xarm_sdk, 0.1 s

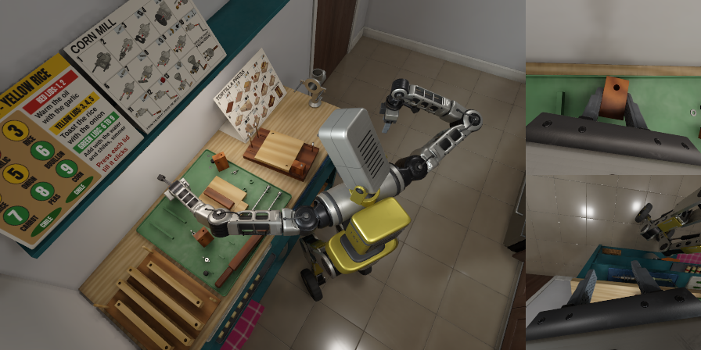R 309 -330 217, 0 0 -100, -77 63 0, 63. L 548 643 58, 55 18 -82, 31 -95 0, 36. Base. Camera -257 428 1279, 48 -14 -87, -42 -90 -9
right.set_servo_cartesian([308.9, -329.7, 216.6, -179.9, -0.1, -129.2])
right.set_gripper_position(486)
left.set_servo_cartesian([548.2, 643.3, 58.4, 179.7, -35.2, 18.3])
left.set_gripper_position(275)
base.move(0.0, 0.0, 0.0)

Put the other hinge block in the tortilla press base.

right.set_servo_cartesian([308.6, -329.9, 216.7, -179.9, -0.1, -129.2])
left.set_servo_cartesian([546.7, 631.0, 88.5, 181.3, -34.3, 15.7])
left.set_gripper_position(0)
